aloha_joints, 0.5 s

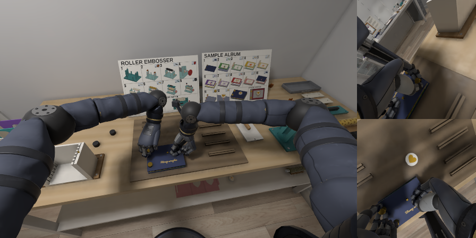R joints 78 36 -94 107 83 -76 143, 445 -48 48, -23 68 -70, 22 -66 -72, 0, tips 16 42 124, 24 52 125, 5 47 122, -10 41 60, -21 40 55. L joints 85 6 -104 67 111 -106 -148, 476 54 48, 0 0 -100, 88 -48 0, 13, tips 17 -33 125, 24 -59 125, 6 -63 126, -10 -43 56, -22 -42 51. Torso joints 661. Base. Head -10 46. Camera 130 -14 574, 69 -12 -72, -17 -98 0
[1.481, 0.109, -1.824, 1.163, 1.935, -1.846, -2.582, 0.14, 0.017, -0.033, 0.125, 0.024, -0.059, 0.125, 0.006, -0.063, 0.126, -0.010, -0.043, 0.056, -0.022, -0.042, 0.051, 1.365, 0.627, -1.640, 1.876, 1.446, -1.321, 2.493, 0.00, 0.016, 0.042, 0.124, 0.024, 0.052, 0.125, 0.005, 0.047, 0.122, -0.010, 0.041, 0.060, -0.021, 0.040, 0.055, 0.661, 0.000, 0.000, 0.000, -0.175, 0.799]

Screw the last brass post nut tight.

[1.485, 0.100, -1.827, 1.165, 1.920, -1.856, -2.613, 0.26, 0.015, -0.026, 0.124, 0.024, -0.065, 0.125, 0.006, -0.067, 0.125, -0.010, -0.041, 0.060, -0.021, -0.040, 0.057, 1.359, 0.628, -1.642, 1.873, 1.445, -1.316, 2.490, 0.00, 0.016, 0.046, 0.122, 0.023, 0.050, 0.124, 0.005, 0.052, 0.125, -0.010, 0.041, 0.060, -0.021, 0.040, 0.054, 0.661, 0.000, 0.000, 0.000, -0.176, 0.799]
